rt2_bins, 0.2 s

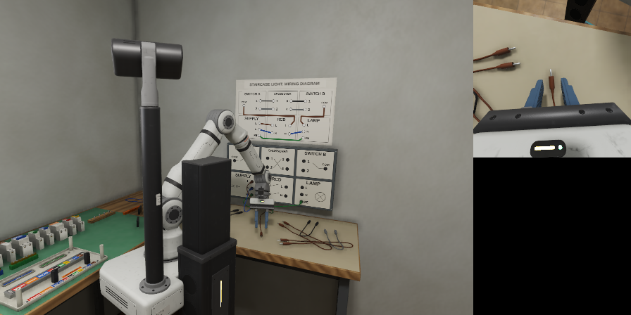R -83 -419 47, -23 36 -90, 83 55 0, 32. Base. Camera -730 605 556, 61 -78 -16, -79 -62 2

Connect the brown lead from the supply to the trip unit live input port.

0 128 128 126 128 128 128 181 128 128 128
